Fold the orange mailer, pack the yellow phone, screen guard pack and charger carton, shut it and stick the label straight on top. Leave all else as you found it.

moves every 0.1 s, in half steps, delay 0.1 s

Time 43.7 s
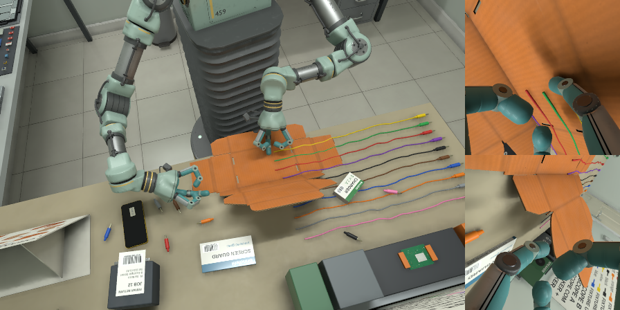C561 R465713343588548496548412497010t500500647i516510608m483509609e391690410 L518730384494581441481557580023t500521654i517491608m484490608e585681448

R480500628503524547500 L521468473519534515500t500495500
R491504623505526546500e423452543 L524474468521540517500t500481495
R506510617507526546500e452462520 L524480466524542518500t500480494
R521516610509530545500e484478501 L525486464525542516500t500483494
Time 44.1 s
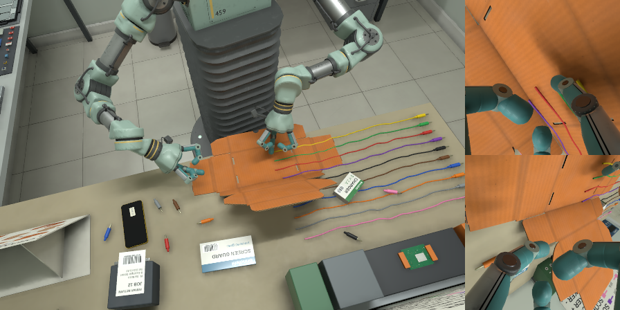C561 R461715361572568487567427488010t500500647i516510608m483509609e374684421 L520726381480585452491547588019t500515653i517491608m484490608e591672446

R534522605511532545500e515500479 L523492464525542516500t500489495
R545524600512534542500e544520465 L523498464525544516500
R556528603513538540500 L521504465527544513500
R566532608512540536500 L520510467526542511500t500499499
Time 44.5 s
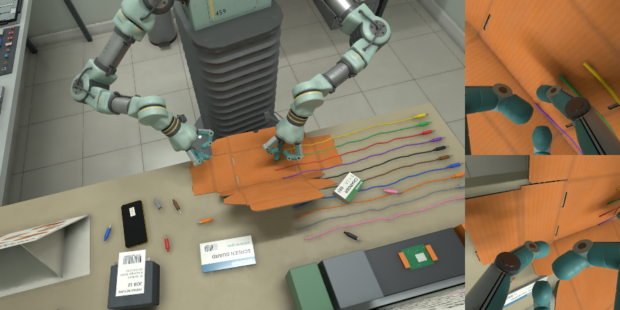C561 R465719376551584482579445473010t500500647i516510608m483509609e373682421 L523725376465589470508534594010t500501647i517491608m484490608e593665444

R573532619513542530500 L515516471525538507500
R580532627508542523500e627578470 L510524476521534507500
R585530632506540515500e641584485 L506534486514524504500
R590530628505540509500e649586499 L503542495
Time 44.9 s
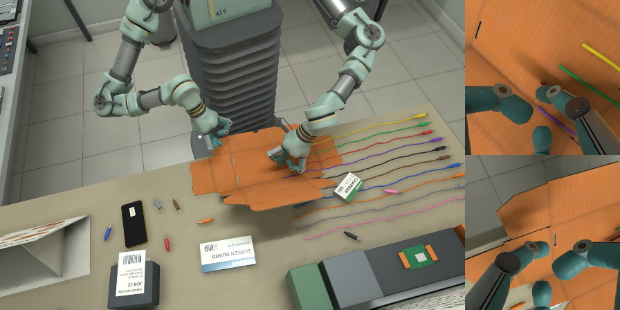C561 R477725396532592478578461451010t500500647i516510608m483509609e393694414 L525729371457590491527522594009t500500647i517491608m484490608e585664437

R590534605501540504500e643584520 L504544505
R586540582495540497500e623582544 L503540512
R575552558486538487500e580576571 L506534515
R560558541480534481500 L507532519
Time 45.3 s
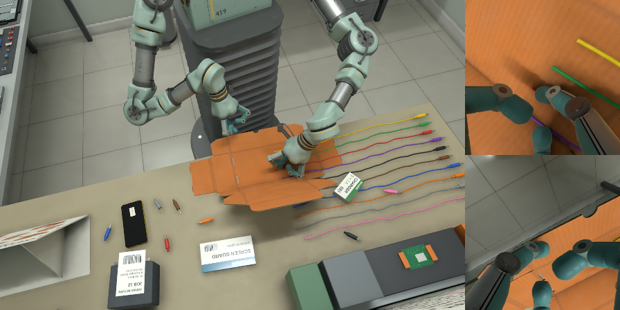C561 R490731410527592471566460437010t500500647i516510608m483509609e412707418 L526734372456589493529522593011t500497645i517491608m484490608e583667437

R543556527477528477500
R532546516478522479500 Lt500506504
R519530507
R511516503 Lt500510507
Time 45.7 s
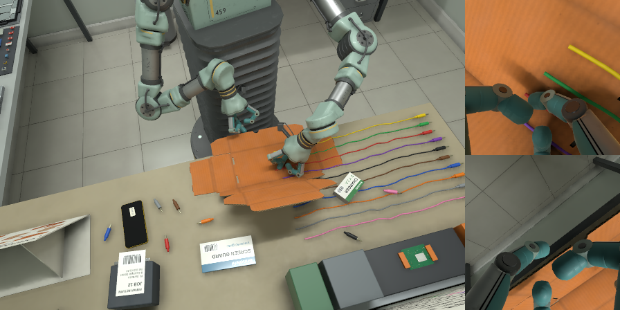C561 R496739413531585457553447434010t500500647i516510608m483509609e413713428 L526736373455589492529523593015t500491640i517491608m484490608e584668438

L507516502503498497500t500512508
Lt500513508
R500500500499500498500 Lt500514509
Lt500516510
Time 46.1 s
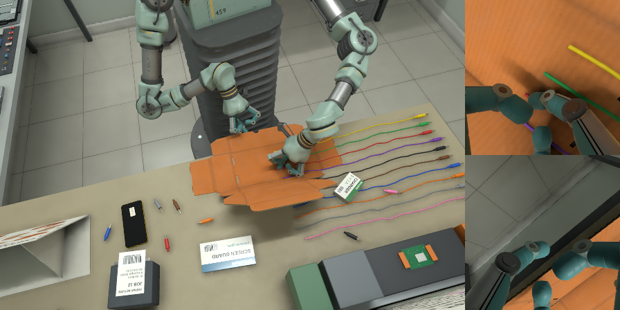C561 R497740413532584456552445434010t500500647i516510608m483509609e413713429 L526736373455589492529522593015t500491640i517491608m484490608e584668438

Lt500517510
Lt500518511
R501498498
R503500489493502496500 Lt500519511
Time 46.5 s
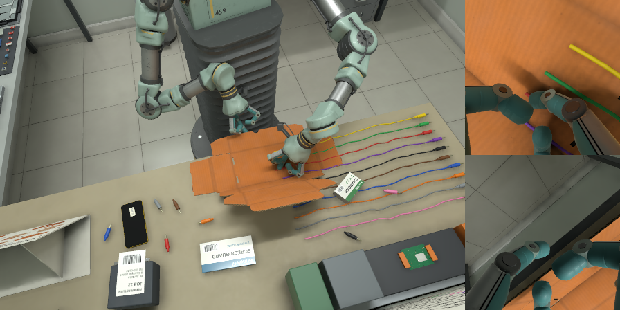C561 R497740413532584455551445434010t500500647i516510608m483509609e413713428 L526736373455589492529523593015t500492641i517491608m484490608e584668438

R506500477488506493500 L505520505t500521511
R508494469481508491500 Lt500522512
R507482467479508493500 Lt500523512
R506462471484506494500 Lt500524512
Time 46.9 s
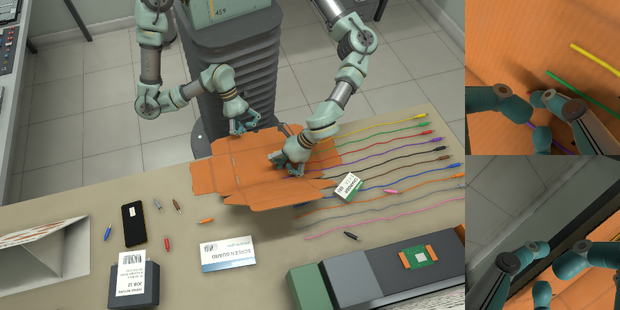C561 R498740409533580450548440436010t500500647i516510608m483509609e412713428 L526735373455589492529523593014t500493642i517491608m484490608e584668438

R506444476487504498500 Lt500525512
R507432473491502496500e524500491 Lt500526512
R509428464t500501499e528496482 Lt500527512
R510432447e528488465 Lt500527512
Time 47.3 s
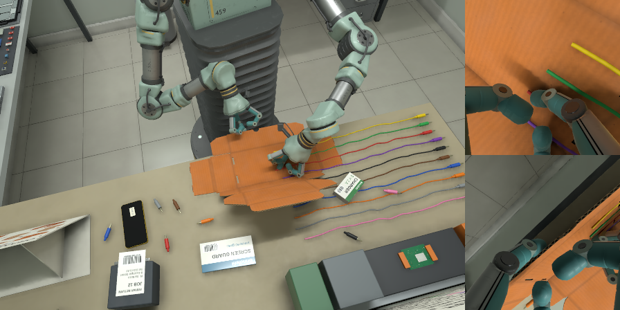C561 R499731405534575444546435440013t500494650i516510608m483509609e415713427 L526735372455589492528523593014t500493643i517491608m484490608e584668438

R512440434t500506497e529482456 Lt500528512
R515454421503502503500t500508496e530476446 Lt500529513
R518468416508502506500t500509495 Lt500530513
R520484415515500510500t500509495 Lt500531513
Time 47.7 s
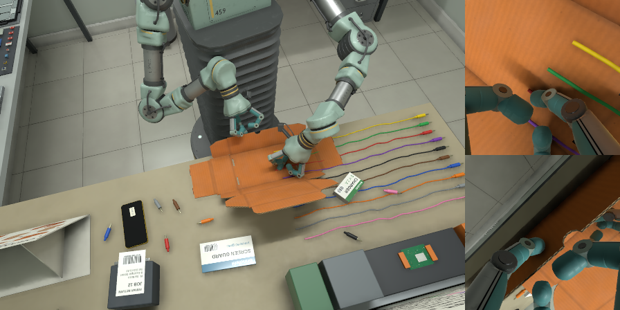C561 R500724395533576444546435439012t500495649i516510608m483509609e419710421 L526735372455589491528523593014t500493643i517491608m484490608e584668438

R519498420520500513500t500509495 Lt500535513
R516504431523500514500t500510495 Lt500535513
R511508449523500514500t500509495 Lt500536513
R506506469 Lt500533512
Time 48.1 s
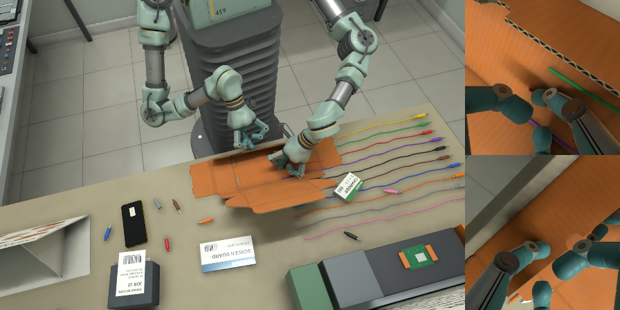C561 R502724385528584453550446433012t500504644i516510608m483509609e423706413 L526735372455589491528523593013t500495644i517491608m484490608e584668438

R504504484510500506500t500503499 Lt500534512
Rt500501500 Lt500535513
R499498498500502500500t500501500 Lt500536513
R497494511491502496500t500500501
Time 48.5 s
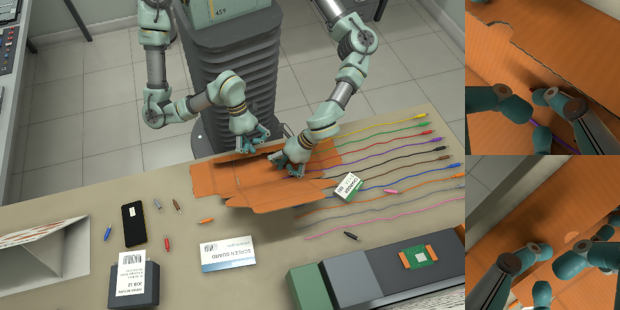C561 R502725383526586457551450430012t500504645i516510608m483509609e425705412 L526735372455589491528523593012t500495644i517491608m484490608e584668438

R494488529483500490500t500499501
R486488562473500485500t500498501
R481494593472500483500t500498501
R478512606477500486500e459538574
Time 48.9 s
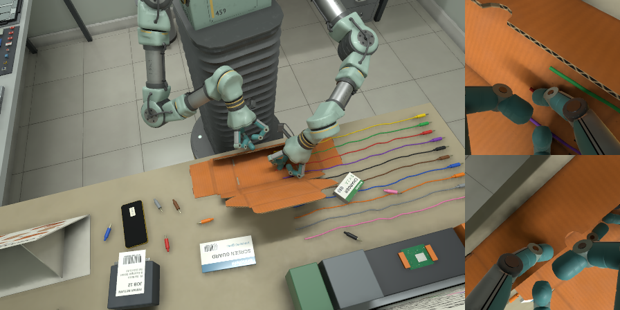C561 R501724389531580448548440436012t500504645i516510608m483509609e421709418 L526735372455589491528523593012t500496644i517491608m484490608e584668438

R480524597485500490500t500496502e462530563
R488524568
R494516539495500497500
hold
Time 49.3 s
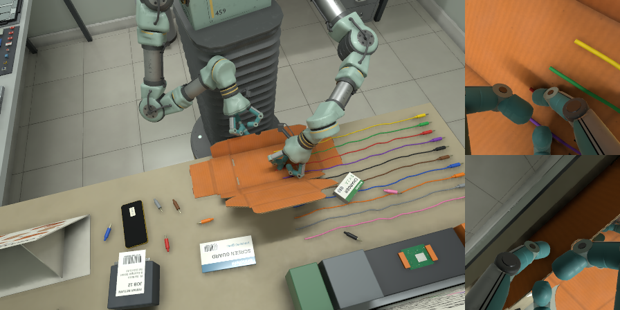C561 R499727401534574442545433441009t500500647i516510608m483509609e417713426 L526735372455589491528523593012t500496644i517491608m484490608e584668438

hold
Lt500535512
R501498502
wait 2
R500498500
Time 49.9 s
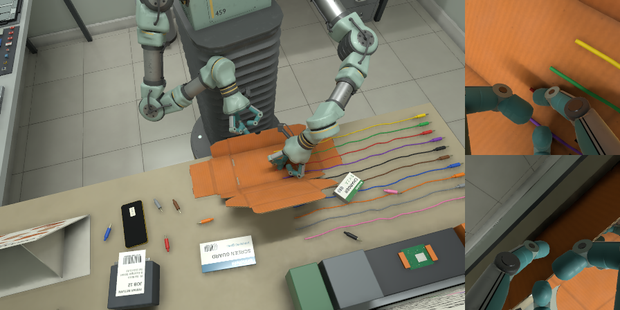C561 R499727402534574442545433441009t500500647i516510608m483509609e416713426 L526735371455589491528523593011t500497643i517491608m484490608e584668438

hold
Lt500535513
hold
Lt500536513
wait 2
R495498505505492505500 Lt500537513
R489500512513484511500
R482498518519474515500
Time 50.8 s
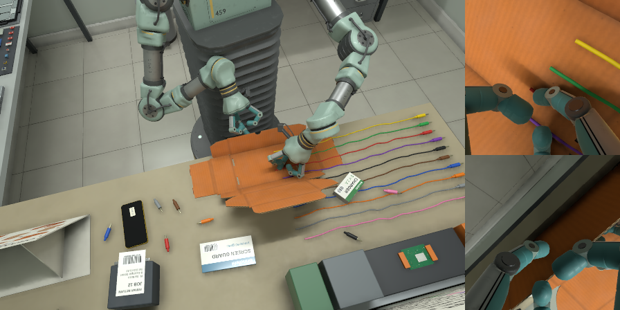C561 R498727402534575443546434441009t500500647i516510608m483509609e416713426 L526735371455589491528523593011t500497644i517491608m484490608e584668438

R474500520524466520500 Lt500538513
R470500519524460520500e462458448
R465500516522456519500
R463500508516452514500 Lt500538513
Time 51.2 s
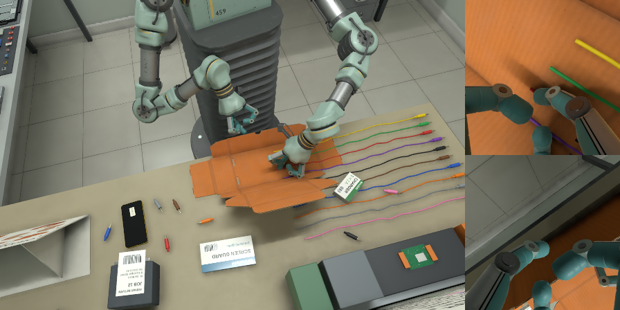C561 R494728405535585461564447444009t500500647i516510608m483509609e411708420 L526735371455589491528523593011t500498644i517491608m484490608e584668438

R461502503511448509500 Lt500538513
R457502496509446504500
R456502490508446500500 Lt500539513
R453502486510446497500
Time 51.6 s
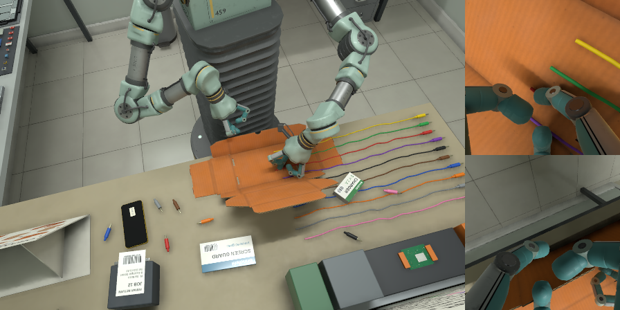C561 R488729406541588476579453461009t500500647i516510608m483509609e398698414 L526735371455589491528523593011t500498644i517491608m484490608e584668438

R452502485510446497500 Lt500539513
R449502483510446497500
R449502481508446498500
R446504478505448495500
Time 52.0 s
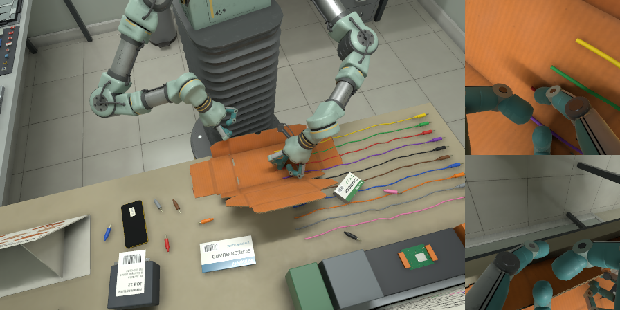C561 R482729404546588490586453479009t500500647i516510608m484509608e387689413 L526734371455589491528524593010t500498645i517491608m484490608e584667438

R445504476503450489500
R450506471500454479500m499500500
R455506465500460469500e436452531
R461506459499466461500e445464534
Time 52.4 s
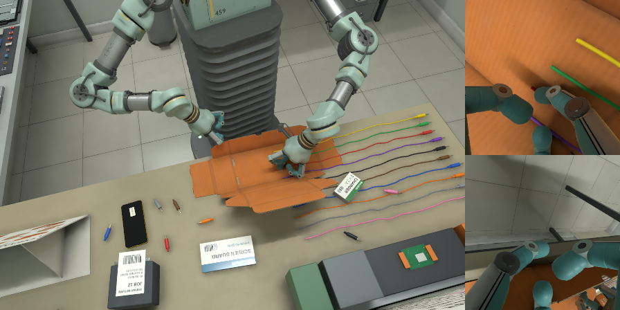C561 R473730401553584506584447502009t500500647i516510608m484510608e374677415 L526734371455589491528524593010t500498645i517491608m484490608e584667438

R467508451500472456500 Lt500538512
R478510438499478459500
R491510426500484465500
R511504416499490473500 Lt500537512
